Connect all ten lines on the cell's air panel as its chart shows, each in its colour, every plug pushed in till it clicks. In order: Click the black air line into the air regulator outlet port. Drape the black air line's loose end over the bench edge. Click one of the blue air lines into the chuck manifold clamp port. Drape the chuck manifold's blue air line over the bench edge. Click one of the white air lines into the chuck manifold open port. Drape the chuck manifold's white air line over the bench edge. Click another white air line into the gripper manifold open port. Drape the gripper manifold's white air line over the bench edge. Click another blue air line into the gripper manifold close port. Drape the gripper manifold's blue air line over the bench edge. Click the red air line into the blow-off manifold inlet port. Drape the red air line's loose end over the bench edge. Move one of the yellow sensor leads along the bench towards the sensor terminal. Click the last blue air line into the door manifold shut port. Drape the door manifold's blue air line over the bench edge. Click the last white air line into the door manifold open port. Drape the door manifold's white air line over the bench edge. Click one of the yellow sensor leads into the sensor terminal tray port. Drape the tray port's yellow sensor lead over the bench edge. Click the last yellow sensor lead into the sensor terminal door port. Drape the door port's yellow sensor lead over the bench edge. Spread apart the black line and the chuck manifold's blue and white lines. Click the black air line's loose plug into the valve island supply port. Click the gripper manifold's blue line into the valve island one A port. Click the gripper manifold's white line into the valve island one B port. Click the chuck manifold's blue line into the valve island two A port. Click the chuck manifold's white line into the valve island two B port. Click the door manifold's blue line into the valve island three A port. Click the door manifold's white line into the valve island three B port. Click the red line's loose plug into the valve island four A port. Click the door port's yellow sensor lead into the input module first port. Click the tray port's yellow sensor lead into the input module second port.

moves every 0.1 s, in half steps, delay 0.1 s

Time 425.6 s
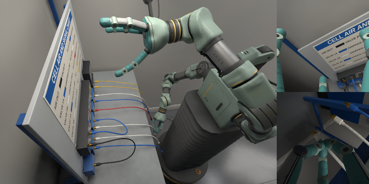C548 R555746376479575437444438445000t500498646i506505648m493504647e588707480 L488550337404517479479500598142t500582647i571459647m429459647e591570305

R502490500502498502500m542476450
R502480500
R504458498504494504500t500535469
R504440498508490506500i457473447
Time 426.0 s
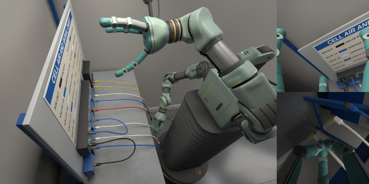C548 R555744376479575437445438444000t500498646i506505648m493504647e586706480 L488550337404517479479500598142t500582647i571459647m429459647e591570305

R502424498512484508500
R498418496514478511500
R492420494514470511500
R486424491516464511500
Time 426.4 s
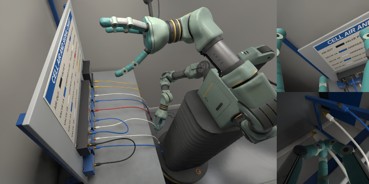C548 R555732376481578440455439435000t500499646i506505648m493504647e576700479 L488550337404517479479500598142t500582647i571459647m429459647e591570305

R480430491518460509500
R478434489518458509500
R476438489518456509500
R476438489518456509500
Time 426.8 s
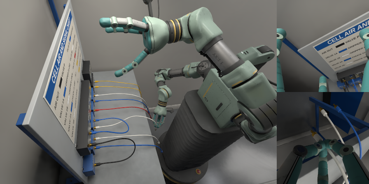C548 R552721375490583445475444421000t500499646i506505648m493504647e561688474 L488550337404517479479500598142t500582647i571459647m429459647e591570305

R476438489518456509500
R478438489518456509500
R479438487518456509500e444436456
R476438489520456509500
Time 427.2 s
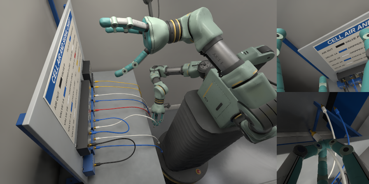C548 R548711373500588452501452412000t500499646i506505648m492503647e549676468 L488550337404517479479500598142t500582647i571459647m429459647e591570305

R477438487518458511500
R475436487517460515500
R471436487517462519500
R465432486519466523500
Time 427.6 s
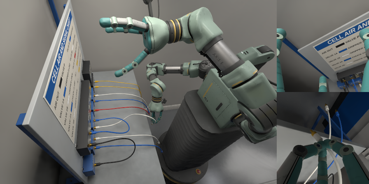C548 R544700372504593463526463411000t500499646i506505648m492503647e541663460 L488550337404518479479500598142t500582647i571459647m429459647e591570305

R459430484519470529500
R457428482519474535500
R455428482516474537500
R455428482516474539500e484438453
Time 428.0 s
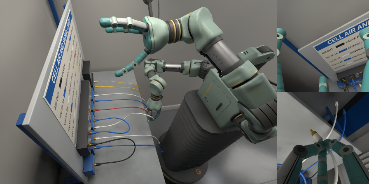C548 R536689369493596473547479414000t500499646i506505648m492503647e536649452 L488550337404517479479500598142t500582647i571459647m429459647e591570305

R455426482514476539500 Le494504504
R455426484514476539500
R455428484516476539500
R453428484516476537500
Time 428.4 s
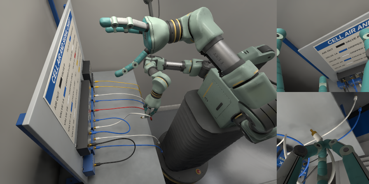C548 R527677367475595479562499422000t500499646i506505648m492503647e534639445 L488550337404518479479500598142t500582647i571459647m429459647e591570305

R453428484516476539500
R455430484514476539500
R455432484516474539500
R453436482516474537500
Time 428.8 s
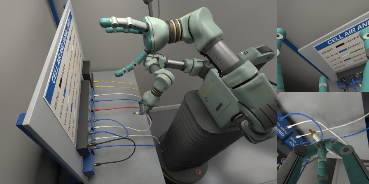C548 R518665364457589483571522433000t500499646i506505648m492503647e534631440 L488550337404517479479500598142t500582647i571459647m429459647e591569305

R451446480519474535500e497506470
R449460478521474533500
R449478474523474531500
R445490472525472529500
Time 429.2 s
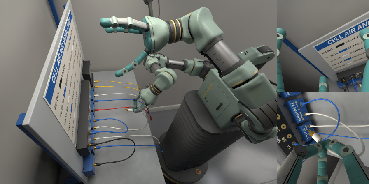C548 R508656361442580485574543448000t500499646i506506648m492503647e534631434 L488550337404517479479500598142t500582647i571459647m429459647e591569305

R445498470527472527500
R445502470527472527500
R445504470527472527500
R445506470527472527500
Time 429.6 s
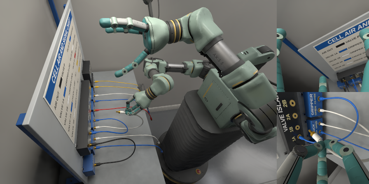C548 R498656355432572487572562469000t500499646i506506648m492503647e534639427 L488550337404518479479500598142t500582647i571459647m429459647e591569305

R445504470529472527500
R445506470527472527500
R447508474525474525500
R449516476521476521500
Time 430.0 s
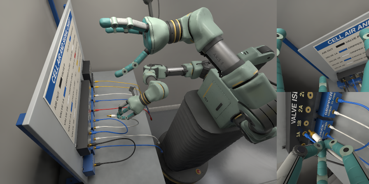C548 R487657350424564486565576492000t500499646i506506648m492503647e534645423 L488550337404517479479500598142t500582647i571459647m429459647e591569305

R453524482517480517500
R455534486513484513500
R460536490510490510500
R466532493506492508500
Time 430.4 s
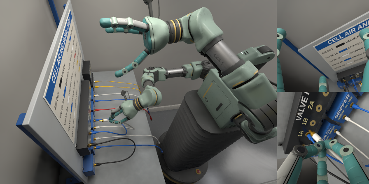C548 R478662346420558484558581508000t500499646i505506648m492503647e535649422 L488550337404517479479500598142t500582647i571459647m429459647e591569305

R476524495504494506500
R486516497i457472446
R494508500
hold
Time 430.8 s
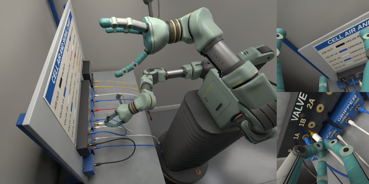C548 R474666345419556483555583512000t500499645i505506648m492503647e535651422 L488550337404518479479500598142t500582647i571459647m429459647e591569305

hold
hold
hold
hold
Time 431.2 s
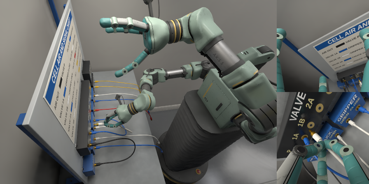C548 R473667345419556483555583512000t500499645i505506648m492503647e535651422 L488550337404517479479500598142t500582647i571459647m429459647e591569305

R504496504
hold
hold
hold
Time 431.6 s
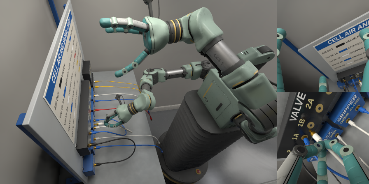C548 R473666345419556483555583512000t500499645i505506648m492503647e535651422 L488550337404517479479500598142t500582647i571459647m429459647e591569305

hold
R498496500502502494500
R494494498503504488500
R486492495505506480500
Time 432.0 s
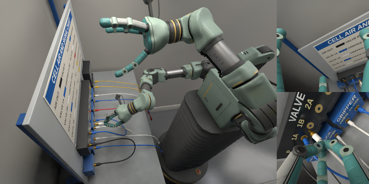C548 R473666345420558484557581512000t500499645i505506648m492503647e535650421 L488550337404517479479500598142t500582647i571459647m429459647e591569305

R484492495505508474500
R484492495505508474500
R488492497505508480500
R496496500503504488500
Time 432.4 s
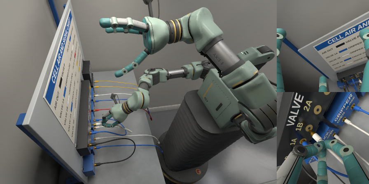C548 R470666345429570489569572511000t500499645i505506648m492503647e536644414 L488550337404517479479500598142t500582647i571459647m429459647e591569305

R500496500
hold
hold
hold
R504496502
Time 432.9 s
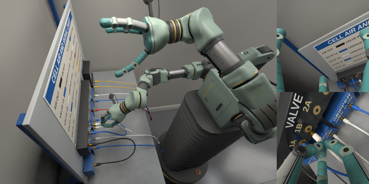C548 R470666345430571490570570511000t500499645i505506648m492503647e536644413 L488550337404517479479500598142t500582647i571459647m429459647e591569305

hold
R500496502
R494496502
R492496500
R492496500
R492496500
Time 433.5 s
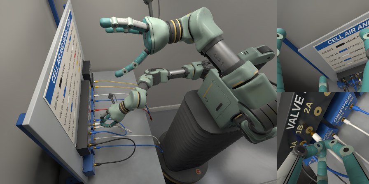C548 R468666345430571490570570511000t500499645i505506648m492503647e536643412 L488550337404517479479500598142t500582647i571459647m429459647e591569305

R492496500
R492496500
R490496500
R488496499
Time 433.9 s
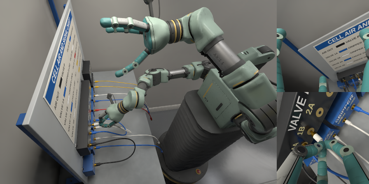C548 R467666344431571490571570511000t500499645i505507648m492503647e536643411 L489550337404517479479500598142t500582647i571459647m429459647e591569305

R488496501
hold
hold
hold
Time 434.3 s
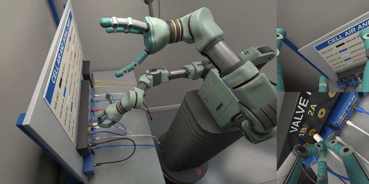C548 R466666344431572490571570511000t500500645i505507648m492503647e536642411 L489550337404517479479500598142t500582647i571459647m429459647e591570305

R498498504t500533471i458472447m543476451
R500498504t500523481i466477463m535481466
R502498504t500502495i488489487m514493489
R502498504t500486501i507500497m496504498
R502500504500500508500t500485502i509502499m493506500
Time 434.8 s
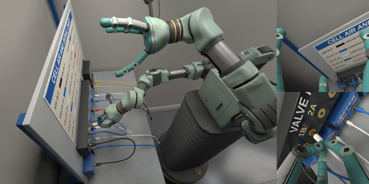C548 R466666344431571490571570511000t500496644i507506647m491503646e536642411 L488550337404517479479500598142t500582647i571459647m429459647e591570305

R502500502497500518500i510504500m493507501
R504504502495498528500i505503501m495503501
R504506502492498538500
R504508502492496542500
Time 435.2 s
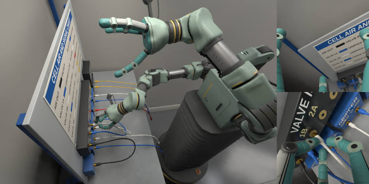C548 R465666344423563489562577510019t500483647i515508646m485509646e536647415 L488550337404517479479500598142t500582647i571459647m429459647e591569305

R502508500492496544500
R500508500492496544500m501500500
R500508500492496544500
R502508502492496546500
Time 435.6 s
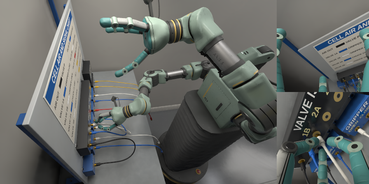C548 R465667344410541485540591507018t500483647i515509646m485509646e536655421 L488550337404517479479500598142t500582647i571459647m429459647e591569305

R502506500492496544500
R502508500492496538500
R502504500493496530500
R502502500
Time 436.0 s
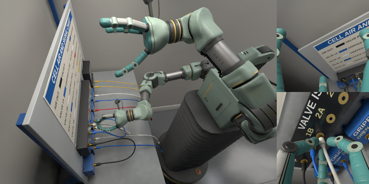C548 R464668344403517481517599503018t500483647i515509646m486508646e537662424 L488550337404517479479500598142t500582647i571459647m429459647e591569305

hold
R502498500500500502500m499500501
Rt500505500i497498500m503498500
Ri496498500m504498500
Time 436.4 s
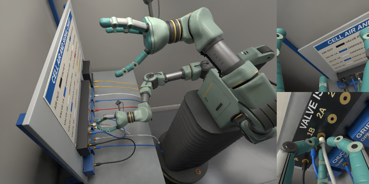C548 R464668344403512480512599502018t500483647i515509646m485508647e537663424 L488550337404517479479500598142t500582647i571459647m429459647e591569305

Rt500506500i496498500m505497500
Rt500506500i496498500m505498500
Rt500505500i496497500m500500499
Rt500500499i496497500m499500499
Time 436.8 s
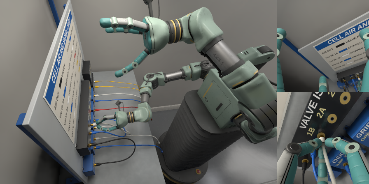C548 R464668344403512480512599502007t500490647i510506647m489507647e537663424 L488550337404517479479500598142t500582647i571459647m429459647e591569305

Ri495497500
Rt500508497i493496496m509495496
Rt500509497i492496495
R498494500t500509497i492496494m511494495
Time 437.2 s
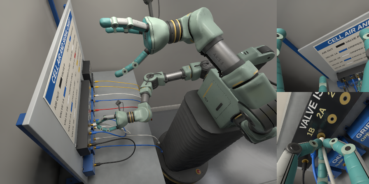C548 R464668344403512480512599502004t500493646i508504647m488506647e537663424 L488550337404517479479500598142t500582647i571459647m429459647e591569305

R494492500t500508496i491495494m512493494
R492492500t500509495i490494493m513492493
R488494501t500509495i489493493m514492492
R484498501t500510495i488493492m515491492
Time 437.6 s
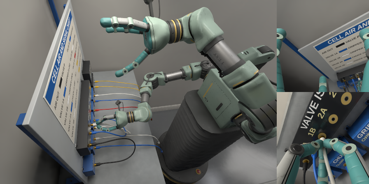C548 R464668344403512480512599502003t500494646i507504646m489507647e537662424 L489550337404517479479500598142t500582647i571459647m429459647e591569305

R482498501t500511494i487492491m516490491
R480498501
R478498501t500507496i492495495m511493494
R474498501t500504498i495497497m508495496
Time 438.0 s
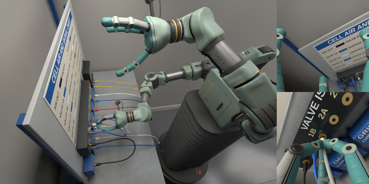C548 R463668343403512479512599502002t500494646i507504646m489507646e537662424 L489550337404517479479500598142t500582647i571459647m429459647e591570305

R472500501
hold
hold
hold
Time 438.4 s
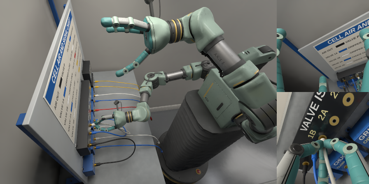C548 R462668343403512479512599502003t500495645i508505645m489508646e537661423 L489550337404517479479500598142t500582647i571459647m429459647e591570305

hold
R488500501
R494500502m508494497
R496500502t500500499i498498499m505496498
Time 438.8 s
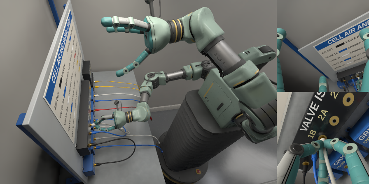C548 R462668343403512479512599502003t500494645i508505645m489508646e537661423 L489550337404517479479500598142t500582647i571459647m429459647e590570305

R496500502t500492501i504502501m499499500
R498500502t500488501i508505501m495502500
Rt500488502i509506502
Rt500492501i507504501m495503501
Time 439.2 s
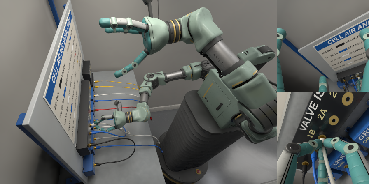C548 R462668343403512480512599502014t500485646i513507646m486508646e537662423 L488550337404518479479500598142t500582647i571459647m429459647e591570305

Rt500497500i503502500m496502501
Rm498501501
R506496500t500501500i499500500
hold
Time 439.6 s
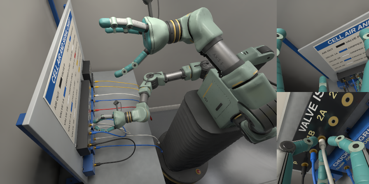C548 R461668344403512480512599502024t500480647i517510647m482510647e537662423 L488550337404517479479500598142t500582647i571459647m429459647e591569305

hold
hold
R506492502t500498500i502501500m499501500
R510484502
R518470505
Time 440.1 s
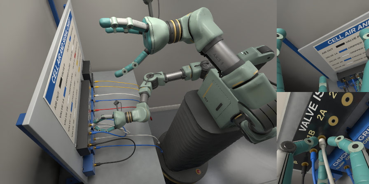C548 R462668344403512480512599502024t500480647i517510647m482510647e537662424 L488550337404517479479500598142t500582647i571459647m429459647e591569305

R524460505500500498500
R534450507500498492500
R540444508499498484500m499500499
R546446512495496474500
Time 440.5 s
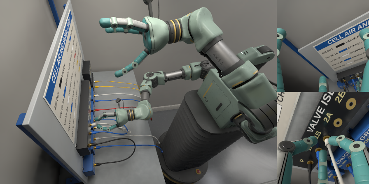C548 R466662344403514479514599502026t500479647i518511647m482511647e536659426 L488550337404517479479500598142t500582647i571459647m429459647e591569305

R550452512493496466500
R551456514494494460500m500500501
R554458512494492456500m501500501
R554458512494492454500
